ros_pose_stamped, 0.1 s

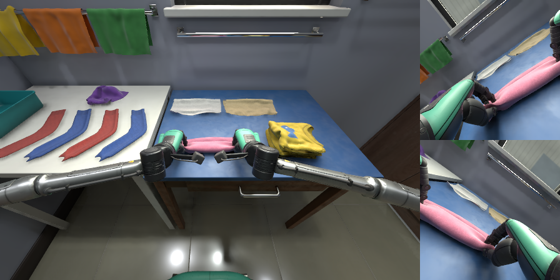R 563 -99 775, 38 8 -92, 92 0 38, 5, tips 16 36 125, 21 55 127, 4 56 126, -13 47 121, -28 49 109. L 558 104 774, 38 -7 -92, -93 -1 -38, 4, tips 17 -38 124, 25 -57 126, 5 -58 126, -13 -51 122, -28 -52 109. Base. Head 0 33. Camera 187 0 1205, 69 0 -72, 0 -100 0
right_pose: {position: {x: 0.5627, y: -0.0990, z: 0.7749}, orientation: {x: 0.687, y: 0.699, z: 0.163, w: 0.110}}
right_gripper: {position: 0.0050}
right_thumb: {thumb_x: 0.0156, thumb_y: 0.0356, thumb_z: 0.1248}
right_index: {index_x: 0.0213, index_y: 0.0552, index_z: 0.1267}
right_middle: {middle_x: 0.0036, middle_y: 0.0559, middle_z: 0.1264}
right_ring: {ring_x: -0.0128, ring_y: 0.0470, ring_z: 0.1213}
right_little: {little_x: -0.0277, little_y: 0.0492, little_z: 0.1095}
left_pose: {position: {x: 0.5583, y: 0.1035, z: 0.7742}, orientation: {x: -0.691, y: 0.696, z: -0.159, w: 0.113}}
left_gripper: {position: 0.0041}
left_thumb: {thumb_x: 0.0175, thumb_y: -0.0382, thumb_z: 0.1240}
left_index: {index_x: 0.0253, index_y: -0.0570, index_z: 0.1259}
left_middle: {middle_x: 0.0047, middle_y: -0.0577, middle_z: 0.1262}
left_ring: {ring_x: -0.0131, ring_y: -0.0510, ring_z: 0.1221}
left_little: {little_x: -0.0276, little_y: -0.0517, little_z: 0.1087}
base: {forward: 0.0000, left: 0.0000, turn_left: 0.000}
head: {pan: -0.001, tilt: 0.577}

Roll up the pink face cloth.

right_pose: {position: {x: 0.5627, y: -0.0996, z: 0.7729}, orientation: {x: 0.688, y: 0.700, z: 0.159, w: 0.107}}
right_gripper: {position: 0.0000}
right_thumb: {thumb_x: 0.0200, thumb_y: 0.0755, thumb_z: 0.1038}
right_index: {index_x: 0.0188, index_y: 0.0307, index_z: 0.1152}
right_middle: {middle_x: 0.0046, middle_y: 0.0421, middle_z: 0.1195}
right_ring: {ring_x: -0.0127, ring_y: 0.0467, ring_z: 0.1212}
right_little: {little_x: -0.0275, little_y: 0.0498, little_z: 0.1093}
left_pose: {position: {x: 0.5582, y: 0.1032, z: 0.7723}, orientation: {x: -0.692, y: 0.697, z: -0.155, w: 0.109}}
left_gripper: {position: 0.0001}
left_thumb: {thumb_x: 0.0198, thumb_y: -0.0740, thumb_z: 0.1050}
left_index: {index_x: 0.0192, index_y: -0.0356, index_z: 0.1161}
left_middle: {middle_x: 0.0047, middle_y: -0.0455, middle_z: 0.1204}
left_ring: {ring_x: -0.0125, ring_y: -0.0495, ring_z: 0.1214}
left_little: {little_x: -0.0275, little_y: -0.0512, little_z: 0.1087}
